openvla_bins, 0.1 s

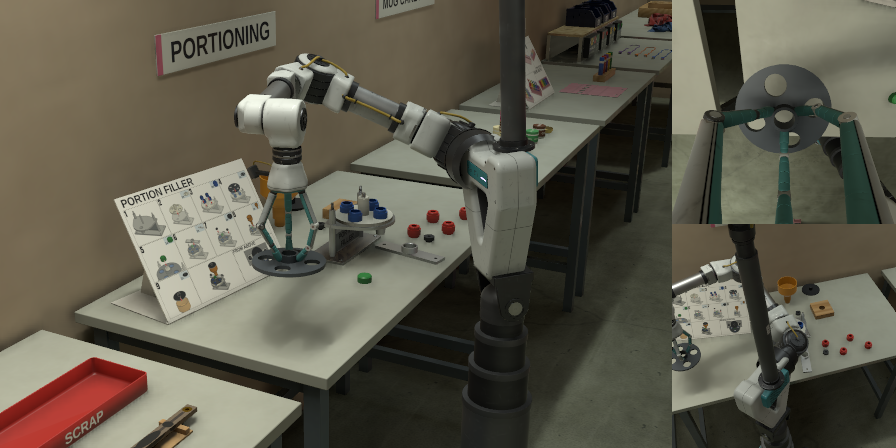R -98 64 1914, 0 94 34, 84 -18 52, 33, tips 0 -23 198, 20 12 199, -19 12 199. Base. Camera 900, 0 -94 -34

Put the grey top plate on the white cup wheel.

128 125 127 128 129 128 27 128 128 128 128 128 128 128 128 128 128 128 128
